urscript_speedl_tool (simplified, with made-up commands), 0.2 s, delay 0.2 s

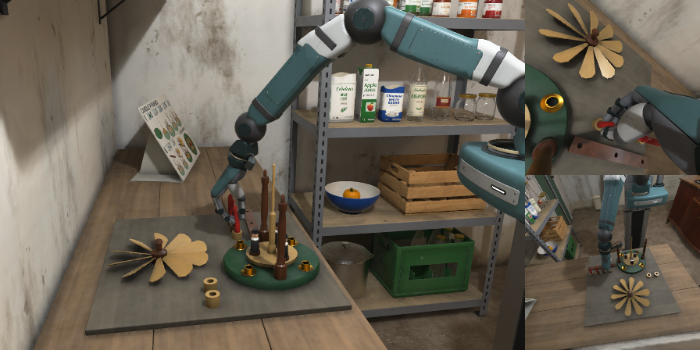R -59 450 1111, 35 94 3, -92 34 16, 10, tips 15 34 125, 24 58 125, 7 59 126. Camera 521, 1 29 96, 100 -2 0

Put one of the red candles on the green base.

speedl(in_tool([-0.002, -0.027, -0.070, 0.00, 0.00, 0.00]), a=5)
rq_move(239)
set_thumb([0.000, 0.000, 0.000])
set_index([0.000, 0.000, 0.000])
set_middle([0.000, 0.000, 0.000])
